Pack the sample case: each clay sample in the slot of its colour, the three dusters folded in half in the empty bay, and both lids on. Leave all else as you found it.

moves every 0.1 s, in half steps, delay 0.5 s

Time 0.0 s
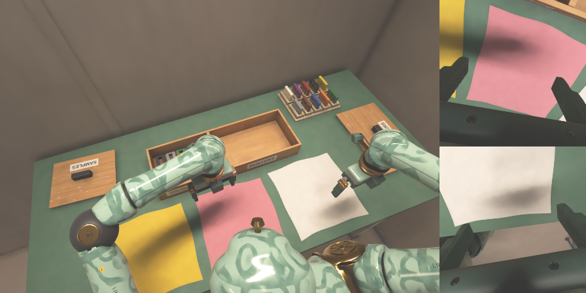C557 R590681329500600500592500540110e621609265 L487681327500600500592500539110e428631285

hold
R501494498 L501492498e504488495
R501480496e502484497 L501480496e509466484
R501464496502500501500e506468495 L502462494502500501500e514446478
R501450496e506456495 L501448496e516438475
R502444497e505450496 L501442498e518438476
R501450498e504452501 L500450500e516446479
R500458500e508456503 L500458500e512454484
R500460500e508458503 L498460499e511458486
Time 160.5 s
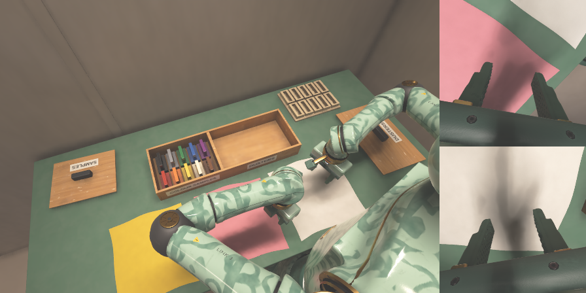C557 R578697347500600500442500582053e640646385 L535697315500600499558500418052e469632287

B500499474
B500499484
B500500493
hold
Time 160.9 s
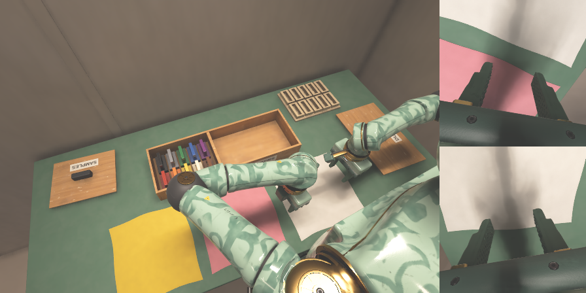C557 R593697348500600500457500590053e660646375 L545697325500600500543500410052e475632308

hold
hold
hold
R503512500 L502512501
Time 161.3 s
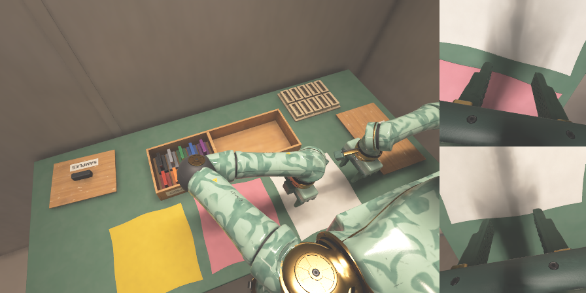C557 R600697348500600500465500594053e669646369 L550697328500600500536500407052e480632318

R504526501 L505526504500502500500
R507538500500502500500 L506536505
R509544502 L507542508
R509548502500502500500 L507546508501502498500
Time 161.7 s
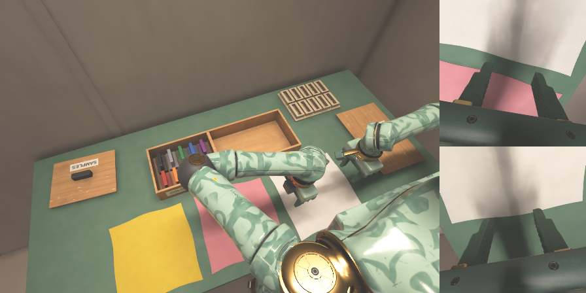C557 R600697348500600500465500594053e669646369 L550697329500600500535500406052e480632318

R509548502500502500500 L508546506501504498500
R506544502 L506542505
R504538501 L503538502
R501532498 L500532500
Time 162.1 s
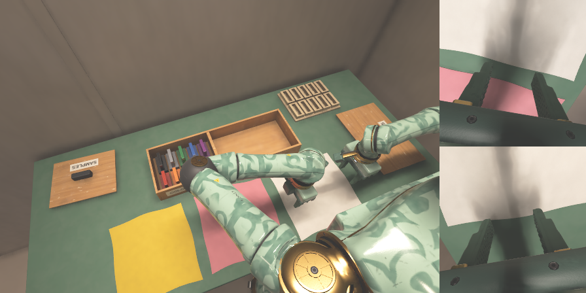C557 R601702348500600500465500594053e671649367 L551702329500600500534500406052e481635318

R500524497 L500524500
R498516499 L500514500
R500508500 L501510498
hold
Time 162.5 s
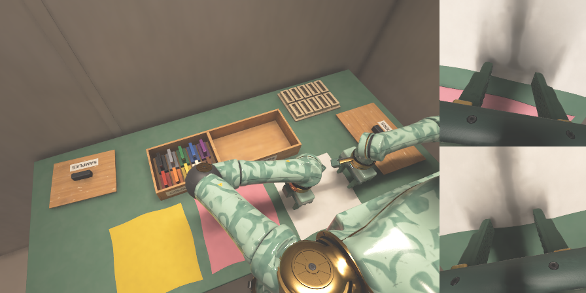C557 R603712348500600500466500594053e673654363 L552712331500600500533500406052e483643317

R500508500500502500500
hold
hold
R500506500 L500508500
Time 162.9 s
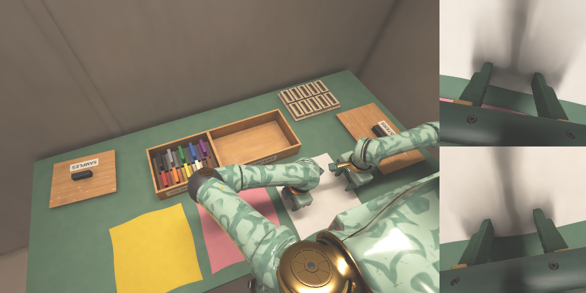C557 R603717348500600500466500594053e674657361 L552717331500600500533500406052e484646316

R500506500502500501490 L500506500500500500490
R500506500502502501490 L500506500500500500490
R500506503502502501492 L500506500498500499490
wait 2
L501506498500500500493
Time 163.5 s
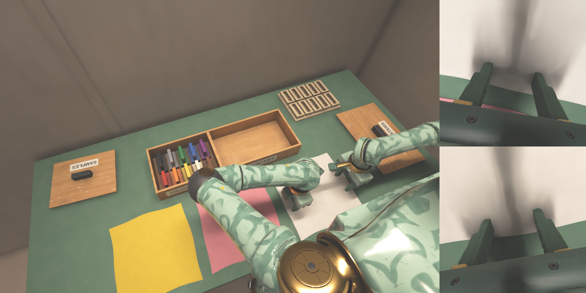C557 R603717348500600500466500594052e674657361 L552717331500600500533500406052e484646316

hold
hold
R499506504500500500490 L500506500498500499490
R499506504500500500490 L500506500498500499490
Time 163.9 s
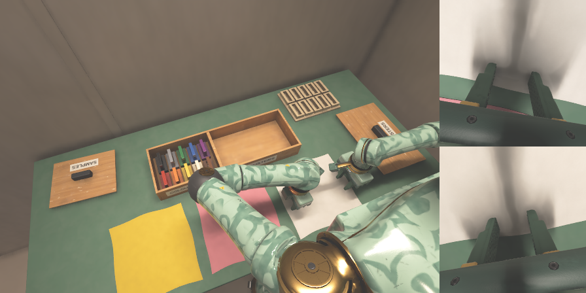C557 R603717348500600500467500594038e674657361 L552717331500600500533500406043e484646316

R500506503502500501490 L500506500500500500494
R502506501502500501494
hold
hold
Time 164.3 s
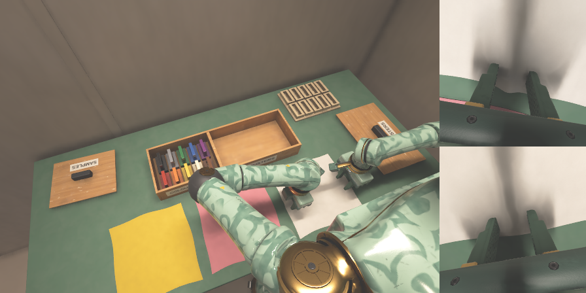C557 R603717348500600500467500594037e674657361 L553717331500600500533501405029e484646316

R500506503501500498490 L500506500498500499490
R500506503501500498490
R500506503500500500496 L498506499500498500497
hold
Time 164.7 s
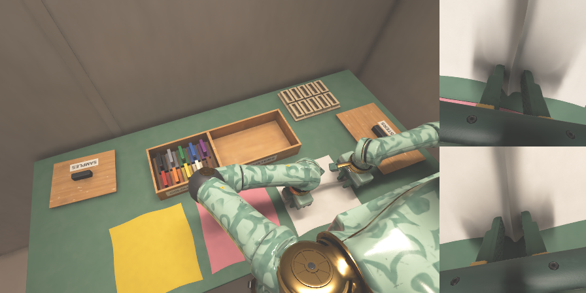C557 R603717348500600500467500594024e674657361 L553717331499600501533501405023e484646316

R500506503502502501494 L498506499498500499494
R500506503502502501494 L500506500498500499494
R502506501500500500500
hold
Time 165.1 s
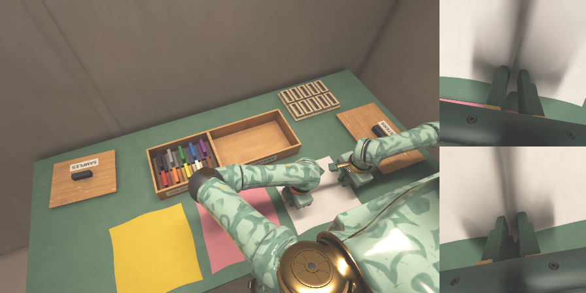C557 R603717348500600500467500594014e674657361 L553717331500600500533500405013e484646316

hold
hold
hold
hold
hold
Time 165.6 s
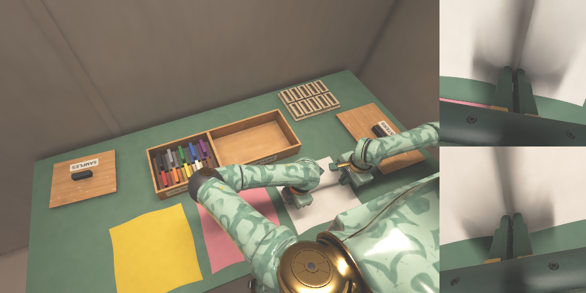C557 R603717348500600500467500594004e674657361 L552717331500600500533500406004e484646316

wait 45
R502498501 L500498497
R502490501 L500490497
R500480500500500500495 L500480500500500500495
R500470500 L500470500
R500462500 L501462498
R500456500 L500456500
R501450498 L500450500
R501446498501500498500 L500446500
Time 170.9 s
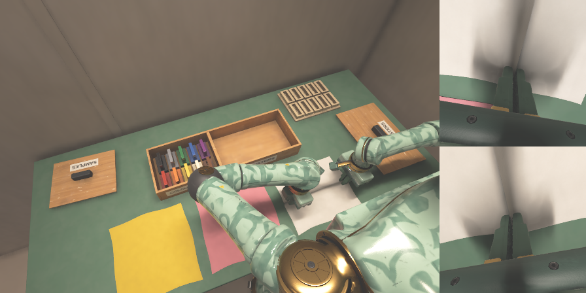C557 R603716348500600500467500594003e674656361 L552715331500600500533500406003e484645316

R501444498 L500442500e494464508
R500444500 L500442500
R500442500e494466518 L500444500
R500442500 L500444500
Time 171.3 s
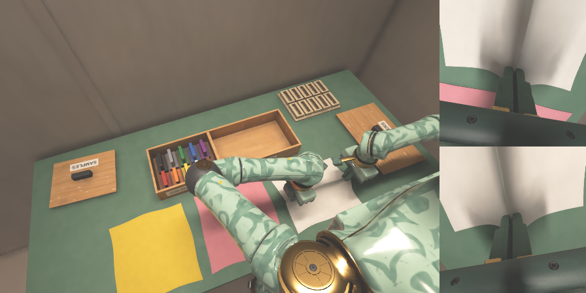C557 R603708348500600500467500594002e674652364 L553707331500600500533500406002e483640318

R499442502 L500442500
R497444500 L497442500
R490444503 L490444503498500499500
R482446504 L482448504
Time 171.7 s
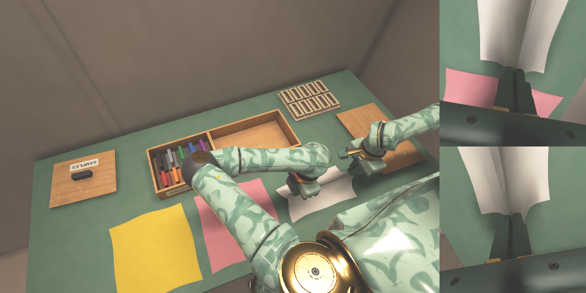C557 R603696348500600500467500594002e672645368 L552695331500600500533500406002e482632320

R472452507 L474452508
R466458509 L466456509
R459464512 L459464512
R452472514e452484514 L453472513
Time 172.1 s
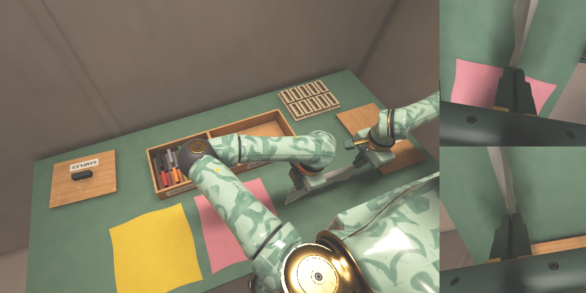C557 R603684349500600500467500594002e671636372 L552683331500600500533500406002e481621321

R448480516e449492512 L448480513
R446486515e446492509 L446484515
R446488515e451492509 L446488515
R446488515e451494506 L446488515
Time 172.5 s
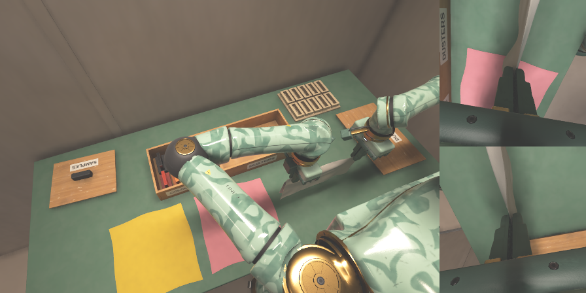C557 R596674350500600500467500594002e664627376 L546673333501600500533500405002e476613317

R445488517e452494504 L445490514
R445488517e453494503 L445490514
R448488516e453494500 L448490513
R452490514e456494499 L450488513
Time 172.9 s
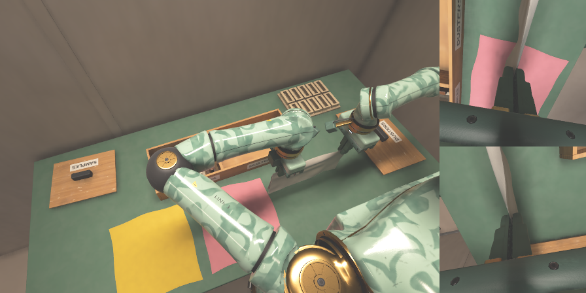C557 R585670353501600500467501594002e653624379 L535668336501600500533500405002e469611309

R456490512e460496497 L456490512
R462492511 L462492511
R468492509 L468492509
R475494506 L474494505
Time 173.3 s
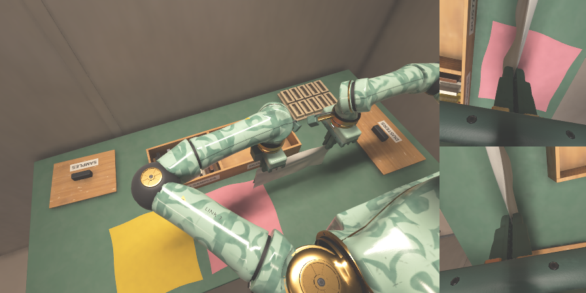C557 R574667357501600500467501594002e643622380 L524666339501600500533499405002e463611301

R481494506 L479494504
R486496505 L485496504
hold
hold
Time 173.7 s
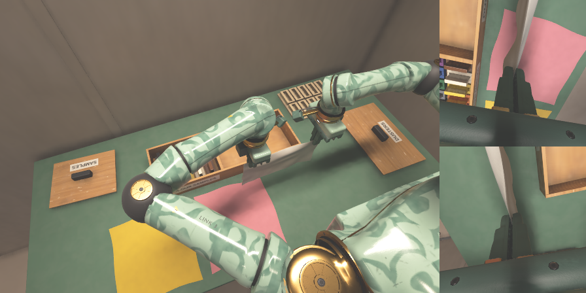C557 R565665360500600500467501594002e634621379 L514664342501600500533499405002e460611295

R501500498
hold
hold
hold
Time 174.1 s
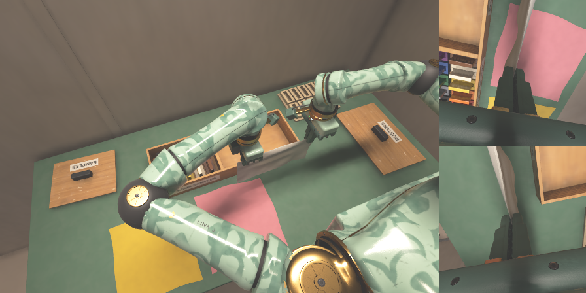C557 R561664361500600500467500594002e630621379 L510663343501600500533500405002e459611292

hold
R503500500
hold
hold
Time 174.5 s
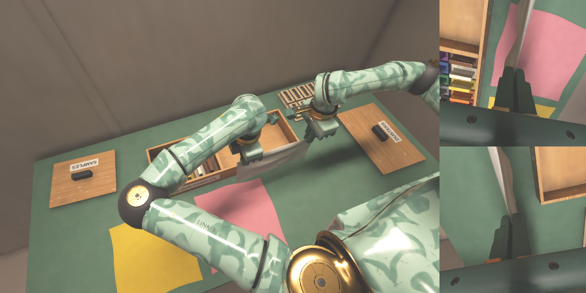C557 R561664361500600500467500594002e630621379 L511664343500600500533500405002e459611292

R501498498501500498500
hold
hold
R500500500
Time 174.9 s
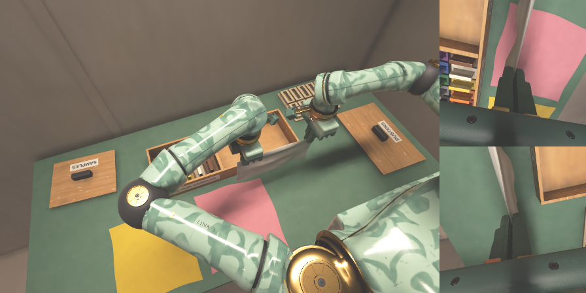C557 R561665361500600500467500594002e630621379 L511663343500600500533500405002e459611292

R500500503 L499500504
R497500508502502501500 L496500512502500501500
R494498515 L493500520
R492498524503502500500 L491500526503500502500
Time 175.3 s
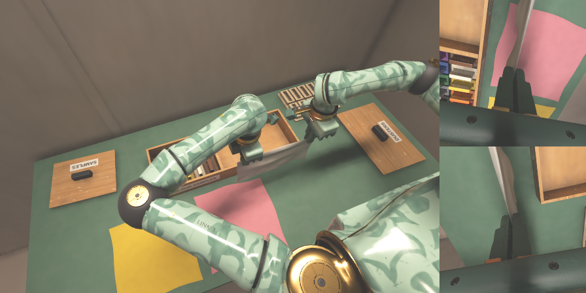C557 R561664361501600500467500594002e630620379 L511664343500600500533500405002e459611292

R491500533504500501500 L491500533503500502500
R489500539506500502500 L487500540506500502500
R485500546506500502500e494516498 L484500548506498502500
R482500554506500502500 L481500553508500503500
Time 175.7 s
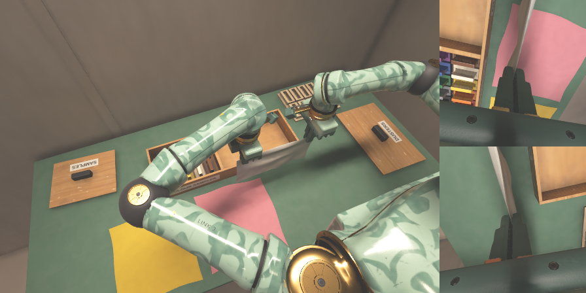C557 R560665362500600501468499595002e630621379 L510664345500600500533500405002e459611293

R480500557506500502500 L481502556508500503500
R480500557508500503500 L480502557508500503500
R483500557508500503500 L481500556508500503500
R483500557508500503500 L481500558508500503500
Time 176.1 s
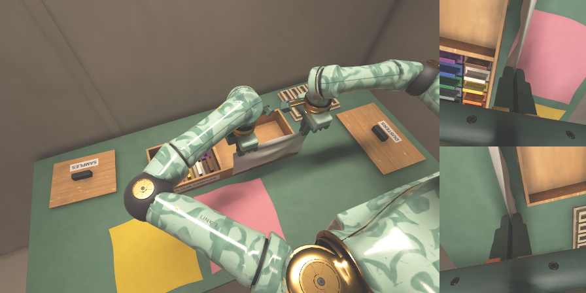C557 R558665369500600503468497595002e629621379 L507664352499600503533503406002e460612296

R481500558509500502500 L481500558508500503500
R480500560509500502500 L480500557508500503500
R480498557508500503500 L480500557509500502500
R480500557508500503500 L480500557509500502500
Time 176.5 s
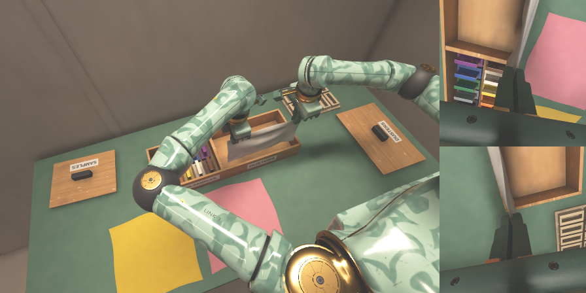C557 R554665381498600507468493594002e626624378 L503664364497600507533507406002e463613301

R480500557508500503500 L480502557508500503500
R481502558508500503500 L481504558508500503500
R482512554509500504500 L482514554508500503500
R484526548509500502500 L484526548508500503500
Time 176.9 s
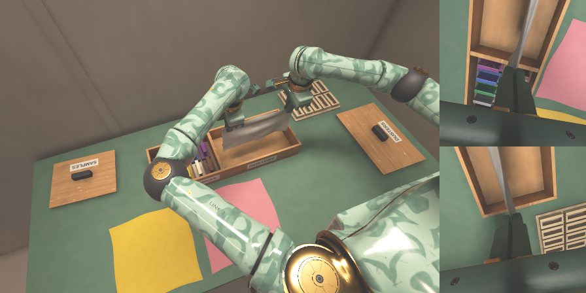C557 R549665394497599511468488594002e622625377 L499664377496599511532512406002e467615306

R488538536506500502500 L488540536
R492548524 L492550521
R496552512 L497552510503500502500
R498548503 L499548504
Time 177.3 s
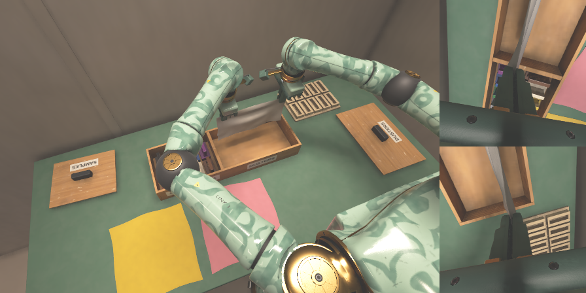C557 R545666406495599515468484593002e616626375 L495665389495599515532516407002e471617312

R499540502 L499540502
R500534500 L498534499
R500526500 L500524500
R500518500 L500518500
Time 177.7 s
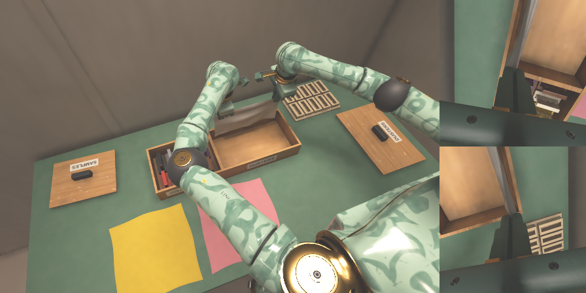C557 R543675413494598518468481593002e611629372 L493674396494598518532519407002e476622316

R500510500 L500510500
hold
hold
hold
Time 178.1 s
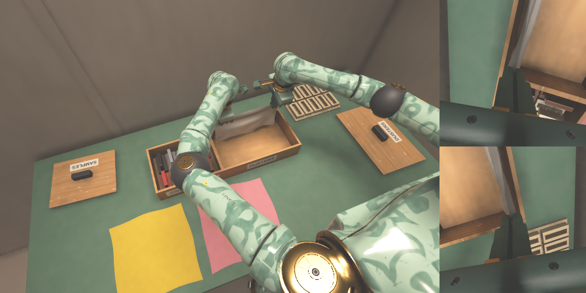C557 R543684414494598519468481593002e610634371 L492683396493598518532520407002e477627316

hold
hold
L501498498
hold
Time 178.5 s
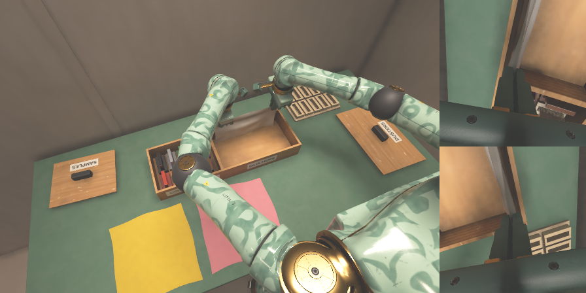C557 R543686414494598519468480593002e610635370 L492685397493598519532520407002e477629316

hold
hold
hold
hold
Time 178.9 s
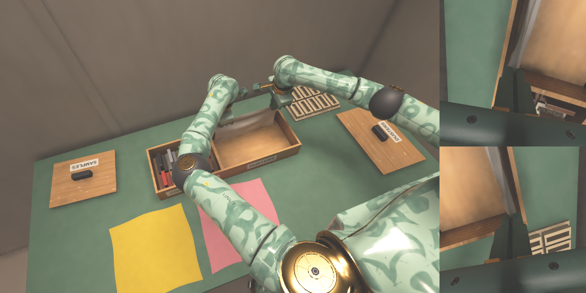C557 R543686414494598519468480593002e610635370 L492685397493598519532520407002e477629316

R503502492502500501500 L503500492
R504504488 L505504486501500498500
R508508483 L506508482
R509510482500498500500 L504510481
R508512479 L506512479
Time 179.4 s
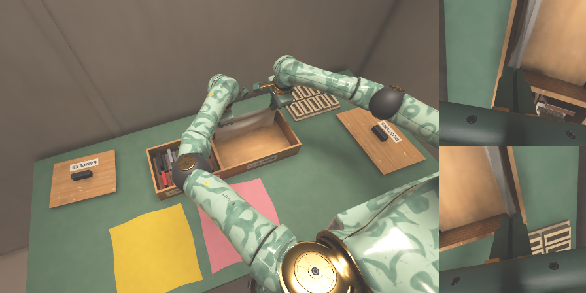C557 R543686414494598519468480593002e610635370 L492685397493598519532520407002e477629316

R508512479 L507512478
R508512479498500499500 L508512476
R508514479 L508512479498500499500
R508516479 L507514480
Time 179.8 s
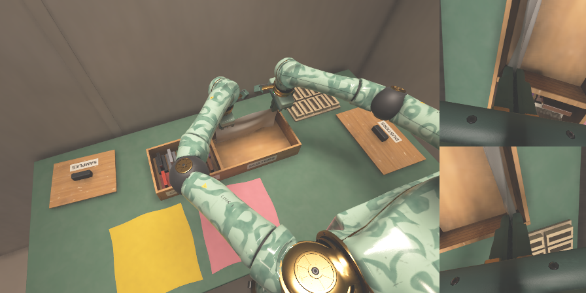C557 R543687412493598519469479593002e613637371 L493686394494598519532520407002e475629315

R507516480498500499500 L508516479497500500500
R507516480 L507516478497500500500
R507516480497500500500 L506516479
R507516480497502500500 L507516480498500499500
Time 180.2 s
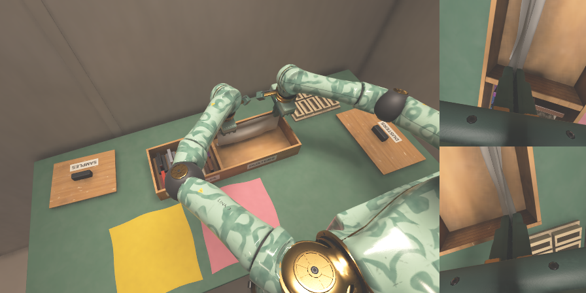C557 R545689407493598519468480592002e616639372 L495688390494598519532520407002e473631312

R507516480497500498500 L507516480496500499500
R507516480497500498500 L506516479
R507516480 L507516480
R507518480 L507518480498500499500
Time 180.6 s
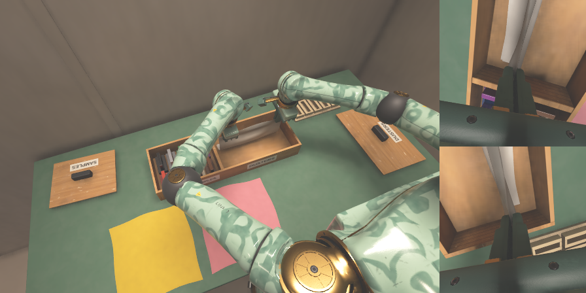C557 R546693403494598518468481593002e618642372 L496692386494598518532519407002e471632309

R507518480497500500500 L506518482
R506520482 L506518482498500499500
R505520484497500498500 L505518484497500500500
R506520485 L505520484497500500500
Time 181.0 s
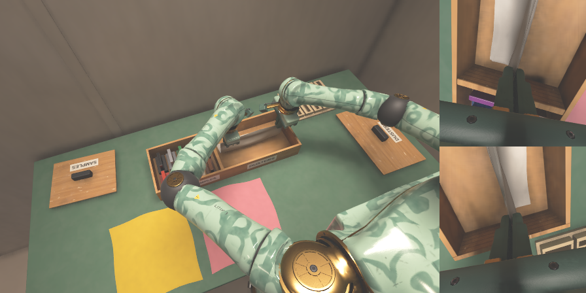C557 R548697399495599516468483593002e620645371 L497696382495599515532516407002e470634308

R506520485498500499500 L506522485498500499500
R506522485497500500500 L506522485497500498500
R505522486 L504520485
R505520486498500499500 L504520485497500500500
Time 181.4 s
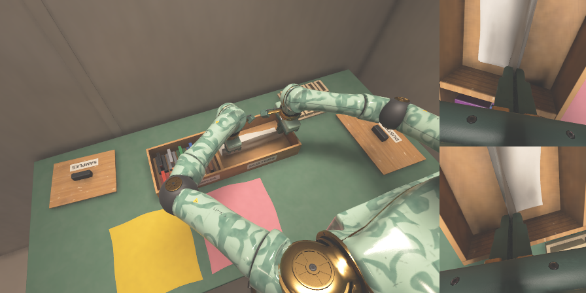C557 R549701395495599514468485594002e622647371 L499700378495599514533515407002e469636306

R504520485498500499500 L504522485497500500500
R505520486498500499500 L505520486
R504516488498500499500 L504516488498500499500
R503512492497500500500 L503512490
